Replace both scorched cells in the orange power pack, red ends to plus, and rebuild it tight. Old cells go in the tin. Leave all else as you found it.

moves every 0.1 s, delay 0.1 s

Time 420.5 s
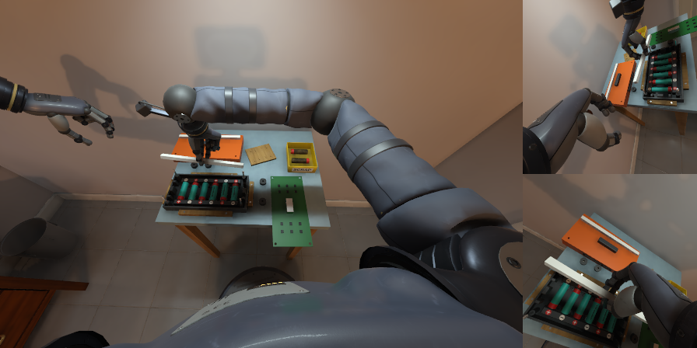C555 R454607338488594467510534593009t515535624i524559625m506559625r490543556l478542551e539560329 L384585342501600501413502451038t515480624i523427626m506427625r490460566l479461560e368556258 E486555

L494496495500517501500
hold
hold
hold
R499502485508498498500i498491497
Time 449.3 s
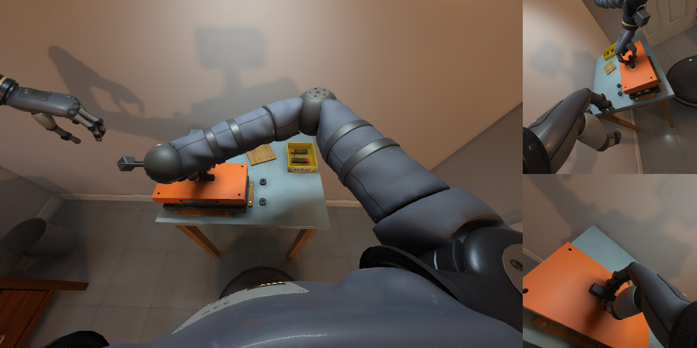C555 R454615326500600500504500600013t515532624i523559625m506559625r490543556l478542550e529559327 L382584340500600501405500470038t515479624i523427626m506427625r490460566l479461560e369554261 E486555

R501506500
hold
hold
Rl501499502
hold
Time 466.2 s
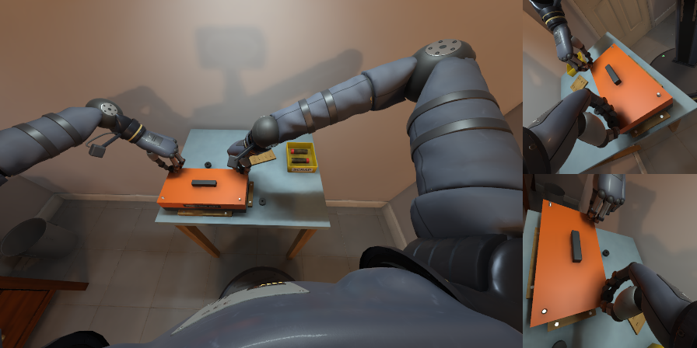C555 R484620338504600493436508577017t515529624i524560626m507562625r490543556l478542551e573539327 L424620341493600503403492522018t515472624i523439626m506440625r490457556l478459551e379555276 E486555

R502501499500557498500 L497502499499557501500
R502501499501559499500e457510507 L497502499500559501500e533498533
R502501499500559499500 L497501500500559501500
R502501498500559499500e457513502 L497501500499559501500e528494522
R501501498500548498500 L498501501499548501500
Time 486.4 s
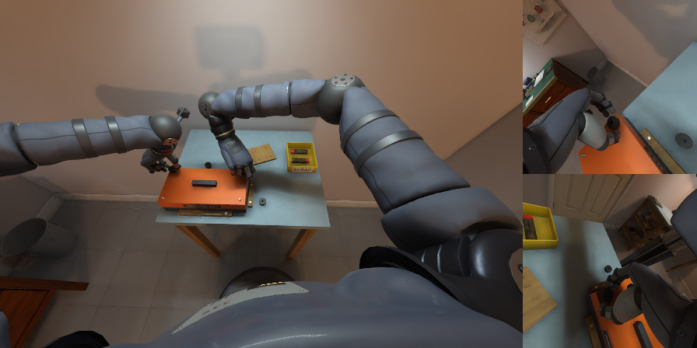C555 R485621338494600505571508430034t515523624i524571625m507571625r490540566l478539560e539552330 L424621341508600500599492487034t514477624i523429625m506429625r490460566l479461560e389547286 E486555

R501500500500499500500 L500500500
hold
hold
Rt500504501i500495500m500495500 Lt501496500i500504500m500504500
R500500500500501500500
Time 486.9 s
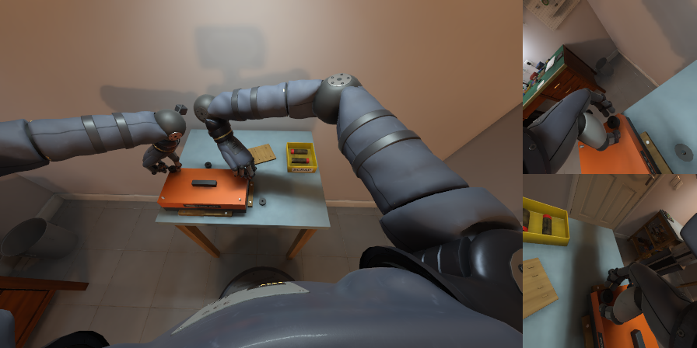C555 R485621338494600505573508432033t515523624i524571625m507571625r490540566l478539560e539552330 L423621341508600499599492491034t514477624i523429625m506429625r490460566l479461560e389547286 E486555

Rt500504500i499494500m500495500 Li500504500m500504500
Rt500505500i499494500m500495500 L500500500500501500500t500497500i500504500m500504500
Rt500505500i500494500m500495500 Li500504500m500504500
R500500500500501500500t499500500i500494500m500494500 Li500505500m500504500
Rt500504499i500498499m500498499 Lt500502500i500505500m500504500
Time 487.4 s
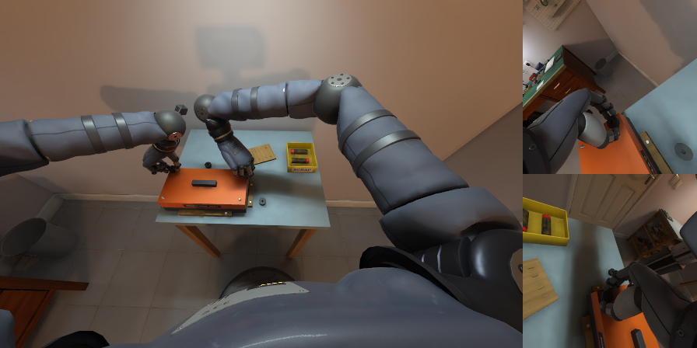C555 R485621338494600505573508432020t515528625i524562626m507563626r490540566l478539560e539552330 L424621341508600499599492490022t515473624i523436625m506436625r490460566l479461560e389547286 E486555

R500500500500501500500t501513496i499495498m499495497r500500498l501500498 L500500500500501500500i500502500m500504500
R499500500500502500500t502521494i498492497m499492496r500500497 L500500500500503500500t500496499m500501499
R500500500500506500500t502523493i498490497m499490496r500500497l501500497 L501500500500506500500t501488498i499505498m500504498r500500498l500500498
R500499499500514500500m500489496r500500497e504498501 L501500500500513500500t501485496i499507497m500506497r500500497
R500499499500523500500i498489496r500500497l501500497 L500500500500523500500t501487497r500500497l501500497e490493490
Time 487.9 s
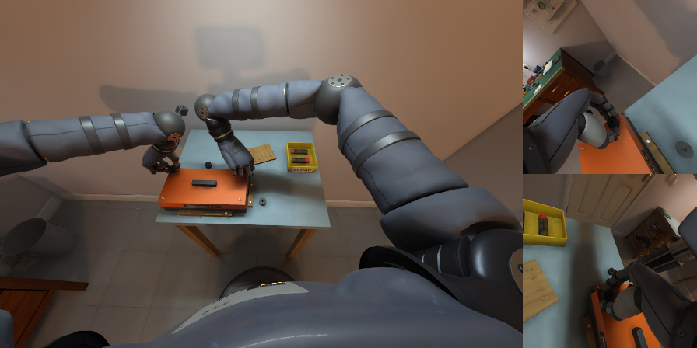C555 R485621338495600506567508426017t516530624i523561625m506563625r490540563l479539557e540552330 L424621341507600498598492483019t516472624i524438625m506438625r490460565l479461559e388546285 E486555

R499500499500538500500r500500497 L500500500500538500500t500487497i499508498m500507497r500500497
R499500499501551500500r500500497l500500498 L500500500500551500500r500500497l501499497e476492473
R499500499501557501500r500501497l500500498e538503503 L500500500500557499500t500486496r500500497
R499500500500557501500 L501500499500558499500t501483495i498509497m500508497r500500497l500500498
R499500500500555500500r500501498l500501498e542499499 L501500499500556500500t501482494i498510496m500509496r500499497l500500498
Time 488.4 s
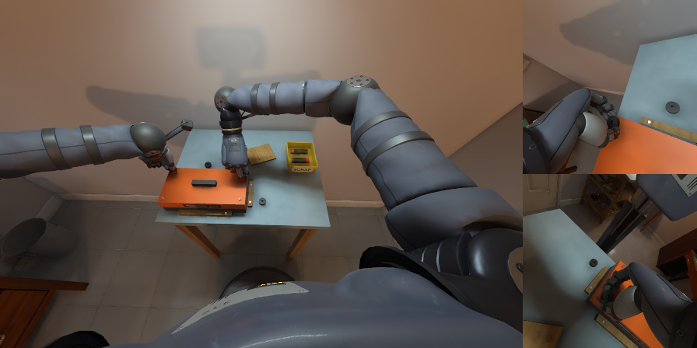C555 R485621338501600508491508401017t515530624i523561625m507563625r490540559l479539553e556554331 L423621341504600493553492416018t516471624i524438625m506438625r490460560l479460555e376543271 E486555

R500500501500553500500 L501500499500553500500t501481494i498511496m500510496l500500498e484493473
R500499501500547501500 L500500499500546499500t500482494r500499498l500499498e491489482
R500500501500539501500m499489495r500501499l500501499 L500500499500538499500
R500500501500534500500 L500500498500534500500
R500499501500533500500e518485496 L500500499500533500500r499499499l500499499e498501497
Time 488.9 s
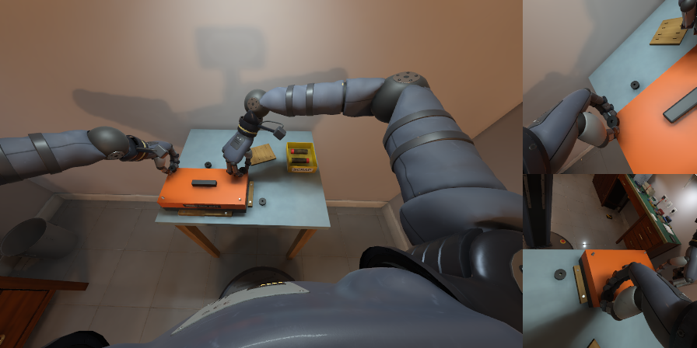C555 R485621338506600504418508443017t515530624i523561625m507563625r490541557l478541551e573550328 L424621341497600493470492405018t516470624i524438625m506438625r490459557l479459552e371540263 E486555

R500499501501532500500r499501499l500501500e513477496 L500500499500532499500e497511497
R501500501501532500500e506471496 L500500498499532499500
R501500501500532500500 L500500498499532500500r500498499
R501499501500530500500 L500500499499530500500
R501499501501528499500 L500500498499528500500
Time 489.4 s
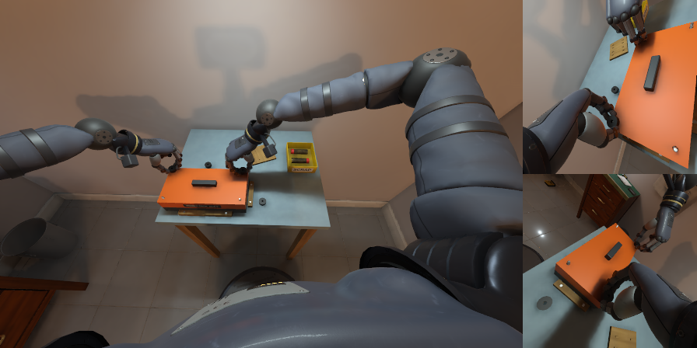C555 R485621338507600499400507499017t516530624i523561625m507563625r490542556l478542551e576537326 L424621341493600496422492438018t516470624i524438625m506438625r490457556l478459551e371547264 E486555

R501500500501527499500e492476497 L499500498499528500500
R501500500500527499500e501500500 L499500498499527500500
R501500500500530499500e506516502 L499500498499529500500
R502500501501535499500 L499500498498535500500
R501500501501539499500 L499500498498539500500
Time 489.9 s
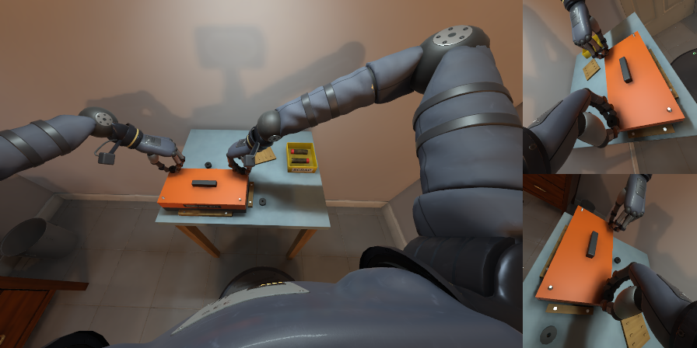C555 R485621337506600495414508550017t515531624i523562625m507564626r489542556l478542551e575536326 L424621341492600500401492487018t516470623i524438625m506437625r490457556l478459551e375552271 E486555

R501500501501544499500 L499500498499544500500
R501500501500552499500e472510508 L499500498499551501500e527502532
R501500501500557499500 L498500498499556501500
R502500500501558499500e456509506 L498500499499558501500e534497531
R502500500500558499500 L498500499499558501500
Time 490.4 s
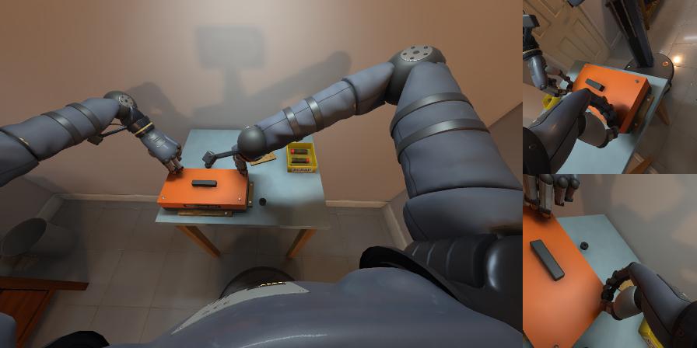C555 R485621338500600492487508599017t516531624i523562625m507563625r489542556l478542551e560542330 L424621341495600507429492570018t515470623i524438625m506437625r490457556l478459551e390555287 E486555

R501500500500558499500e460513502 L498500499499558501500
R501500499500545499500 L498500499499545501500
R501500499500522499500 L499500500499522501500
R501499499500506499500
Rt500520493r500501500
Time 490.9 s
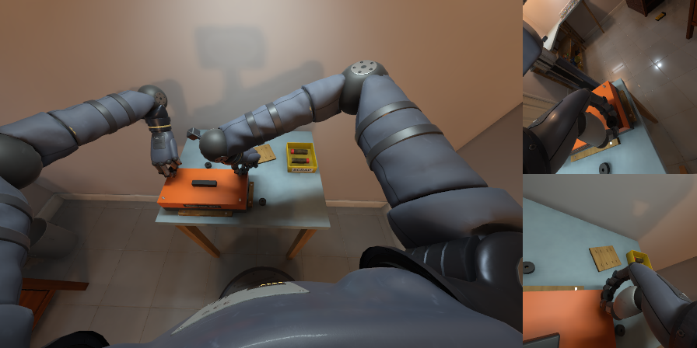C555 R485621338495600494557508582017t517531625i523562625m507563625r489542556l478542551e548547331 L424621341500600508495492600018t514470623i523439625m506438625r490457556l478459551e398554293 E486555

hold
Rt500510497i499494498m499494498 Lt501491498i499505499m500506498
R501500499500498500500t500501500i500501500m500500501r500499500 L499500499500498501500t500501500i500501500m500501500
R501500499500493500500t500499500i500502500m500502500 L499500499500493501500t500501500i500499500m500499500
R500500500499485500500t500498500i500503500m500503500 L500500500500485500500t500502500i500497500m500497500
R500500500499471500500t499497500i500503500m500504499e518490500 L500500500500472500500t500503500i500496500m500496500e491500493
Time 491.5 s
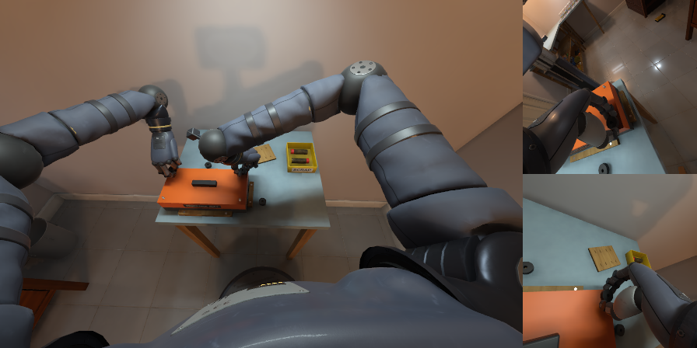C555 R485621338496600494552508585021t517529625i524564626m507565626r490542556l478542551e550547331 L423621341499600508489492599021t514473624i524438625m506436625r490457556l478459551e397554292 E486555

R500500500500455500500t499493500i500507500m500507500r500499502l500499501 L501500500500456500500t501506500i500493500m500493500r500501502l500501501
R500499500500445501500t498494500m500505500r500499504l501497503e539487497 L501499500500445500500t501504500i500494500m500494500r500504504l501503503
R499499500500441501500t499497500l500499503 L501500500500441500500m500497500r500501505l501502505e469500472
R499499499500441500500r500499506l501499505 L501499500501442499500i500498500r500501503
R500499499500443500500t499500500e536491492 L501499500501444499500t500500501r500500502l500500502
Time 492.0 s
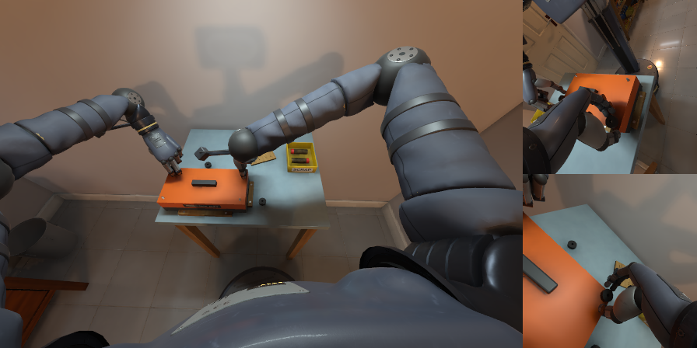C555 R485621338503600492466508594034t516522625i524571626m507571626r490541560l478540554e569540329 L423621341492600504416491553034t515477624i524430625m507429625r490459560l479461555e384554281 E486555

R500499499500449501500r500500504l501499504 L501500500500449499500r500500502l500500502
R499499500500459502500r500500502l500500502e511482494 L500499500500459499500r500500502e480494474
R499499501500467501500r500500502l500500502 L500499500501467499500r500500502l501500502
R500499500500470500500 L500500500501471500500r500500502
R499500500500471501500 L500500500500471500500r500500502l500500502
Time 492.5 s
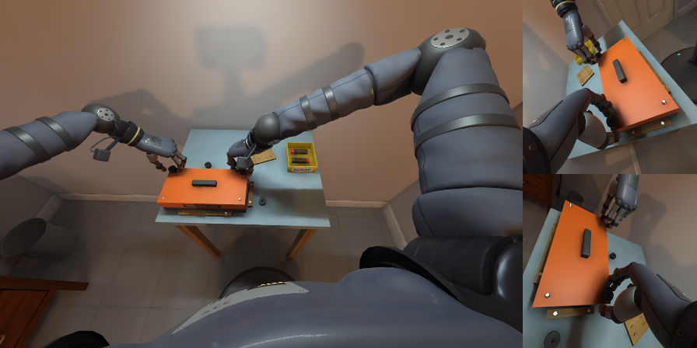C555 R485621338508600497409509541034t515522625i524571626m506571626r490540566l478539559e574533326 L423621341492600499403492476034t515478625i524429625m506429625r490459564l479461558e373552268 E486555

R499500501500471501500e509515501 L500500500500471500500r500500502e492486488
R501500500500471501500 L501499500500472499500
R502500499500471500500 L501499500500472499500e497480492
R500500499500471500500 L501500500500471500500
R500500499500469500500 L499500500500469500500e500485497
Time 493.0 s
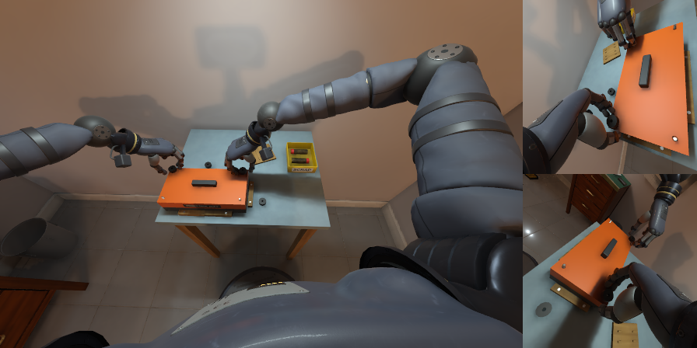C555 R485621338508600501401508489034t515522625i524571626m506571626r490540566l478539560e576543327 L423621341494600495429492430034t515477625i524429625m506429625r490459566l478461560e371543263 E486555

R500500499500468500500 L499500500500468500500e499495497
R500500500500468500500 L500500500500468500500
R500500500500466500500 L500500500500467500500
R500500500500463500500 L500500500500463500500
R500500500500462500500e473507504 L500500501500461500500
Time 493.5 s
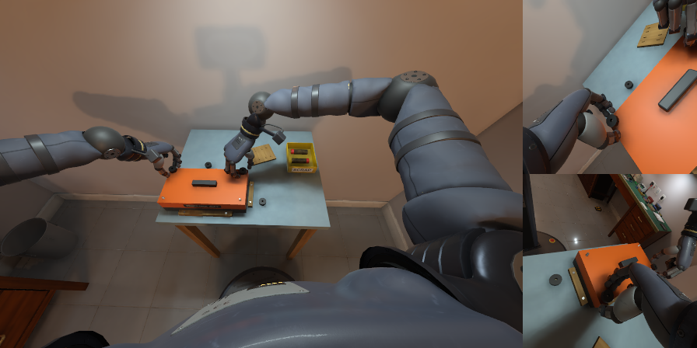C555 R485621338506600505425508434034t515522625i524571626m506571626r490540566l478539560e569553330 L423621340498600492480492402034t515477625i524429625m506429625r490459566l478461560e371542263 E486555

R500501500501457500500 L499500501500456500500
R501500500501449500500e460502503 L499499500500448500500e516502526
R501500499500443500500 L500500500500443500500
R501500500500441500500e456497499 L500500500500441500500e528503537
R501501501501441499500 L500500500500440500500
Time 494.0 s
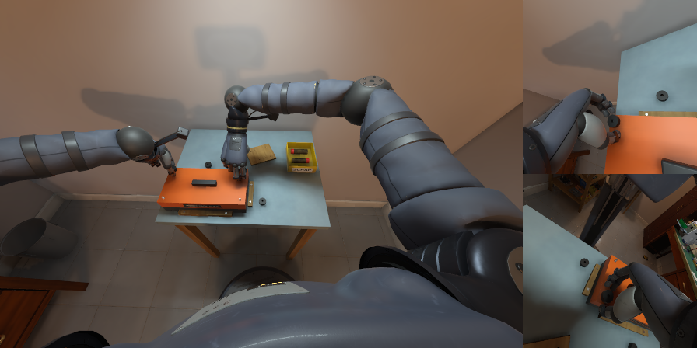C555 R485621338498600507507507401034t515522625i524571626m506571626r490540566l478539560e548554331 L424621341506600494566492425034t515477625i524429625m506429625r490459566l478461560e380544277 E486555

R501500501501441499500e467492496 L500500500500441501500e529509532
R500500500501454499500 L501501498499454501500
R500499500501477500500 L501500498499477500500
hold
hold
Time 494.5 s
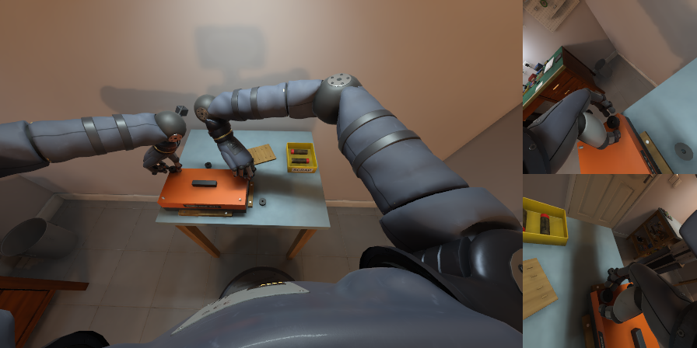C555 R485621338494600505573508432034t515522625i524571626m506571626r490540566l478539560e539552330 L423621341508600500599492491034t515477625i524429625m506429625r490459566l478461560e389547286 E486555

hold
Rt500507500i500494500m500495500 Lt500494500i500505500m500505500
hold
R500500500500501500500t500506500i500494500m500494500 Lt500494500i500505500m500505500
Rt500506500i500494500m500494500 Lt500499500i500505500m500505500
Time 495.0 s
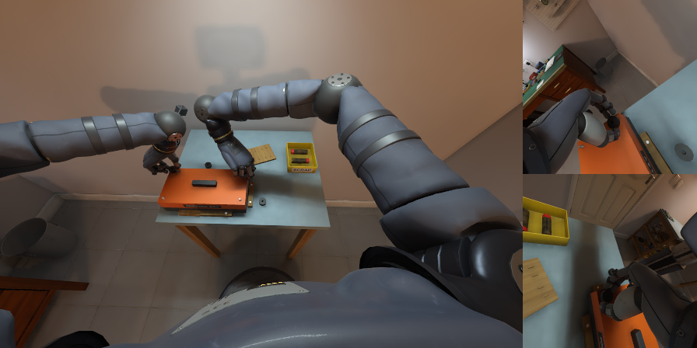C555 R485621338494600506573508432023t515528625i524565626m506566626r490540566l478539560e539552330 L424621341508600500599492491025t515473625i524434625m506434625r490459566l478461560e389547286 E486555

Rt500501500i500494500m500494500 L500500500500501500500i500505500m500505500
Rt500500499i500494499m500499499 Li500505500m500505500
R500500500500501500500t501508498i499497499m500497499 Li500500499m500506500
Rt501518495i499495498m499494497r500500497l501500498 L500500500500501500500t501490498i499503499m500503499l501500499
R500500500500503500500t502520495i499494498m499492497 L500500500500503500500t502481495i499507498m499506497r500500497l501500497
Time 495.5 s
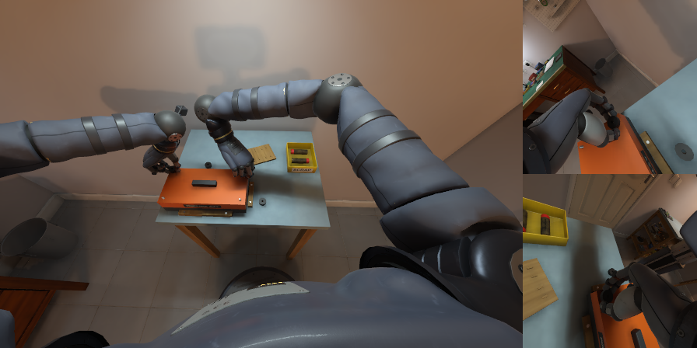C555 R485621338494600506572508431018t515529625i524562626m506563626r490540565l479539559e539552330 L423621341508600499599492489020t515473625i524437625m507439626r490459566l479461559e389547286 E486555

R500500500500506500500t502518495i499492498r500500497l501500497 L500500500500506500500m499506496
R500500499500513500500t502517495r500500497 L500500500500513500500i499507498r500500497l501500497
R500500499500523500500t502519494i498491497m500491496r500500497l501500497e508502502 L500499501500523500500r500500497l501499497e490494490
R500500499500538500500t502520493r500500497 L500499501500538500500t501484495
R500500499500551500500t503522492i498490496m500491496r500500497l500500498e529504503 L500500501500551500500r500500497l500500498e476491473
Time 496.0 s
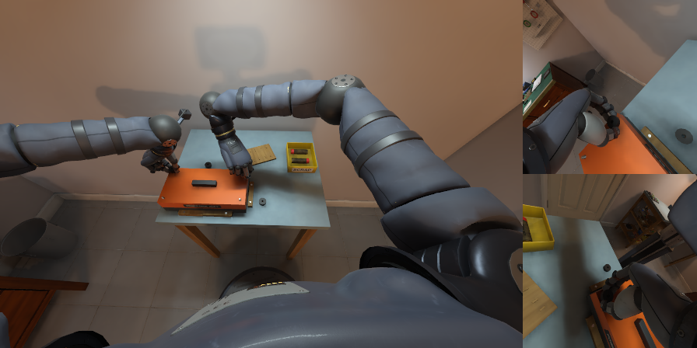C555 R485621338497600508542508410017t514530625i524561626m506562625r490540561l479539555e544553331 L424621341507600496589492454018t515471625i524438625m506439625r490459561l479460555e384545281 E486555

R500500499500557500500t503523492r500501497l500500498 L500499500500557500500i499508498l500500498
R500500500500558501500l500501498e542501501 L501500500500557500500t501482494i499509497m500506497r500499497l500500498e475496466
R500500500500556501500r500501498l500501498 L501500500500555500500t501481494i498510497m500507497l500499498
R500500500500553501500e542495497 L501500499500553499500t501479493i498512496m500509496r500499498e485493474
R500500500500546501500 L501500499500547499500r499499498l500499499
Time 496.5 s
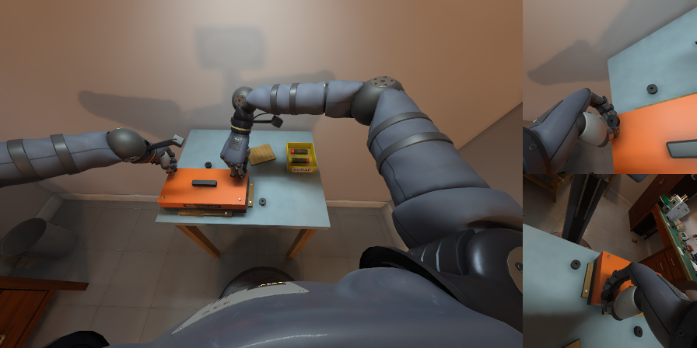C555 R485621338505600507444508418016t514531624i524561625m506563625r490541557l479540552e565553330 L424621341500600492506492400017t515470624i523437626m506439625r490458557l479460552e373542266 E486555

R500499500500539501500t505522492i497489496m500490496r499501499l500501499 L501500499500539499500l500499499e495491489
R500499500500534500500 L501500499500534499500r499499499
R500500500500533500500e517485496 L501499499500532500500e499499498
R500500500500532500500t504522493r500502499e512477496 L501499498499532500500e497514498
R500499500500532500500 L501500498499532500500
